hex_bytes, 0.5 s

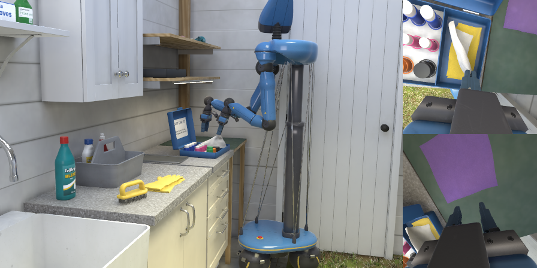R 28 426 3274, -13 99 7, 45 0 89, 43. L 128 412 3026, -29 94 15, 32 -5 95, 2. Base. Camera 538, 0 14 99, 100 -1 0

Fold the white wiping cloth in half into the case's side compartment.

8008008008008008008A672971092579E7FE7D2FF4800800800
